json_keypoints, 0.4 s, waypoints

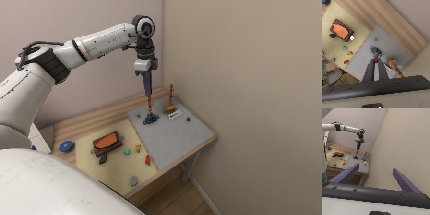R 279 -335 488, 67 66 -34, 74 -62 26, 128. L 522 302 195, 0 0 -100, 96 28 0, 13. Base. Head 28 43. Camera 144 38 520, 65 34 -68, 46 -89 0
{"right": {"points": [198.2, -413.5, 529.3, 223.8, -288.9, 468.6, 333.5, -380.2, 507.6]}, "left": {"points": [521.4, 302.2, 314.8, 537.4, 306.4, 194.8, 505.7, 297.1, 194.8]}, "base": [0.0, 0.0, 0.000], "head": [0.482, 0.744]}

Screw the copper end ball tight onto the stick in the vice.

{"right": {"points": [198.3, -413.5, 529.3, 223.9, -288.8, 468.6, 333.6, -380.2, 507.6]}, "left": {"points": [520.5, 301.9, 314.8, 533.8, 294.3, 194.9, 508.9, 309.2, 194.7]}, "base": [0.1, 0.0, 0.000]}
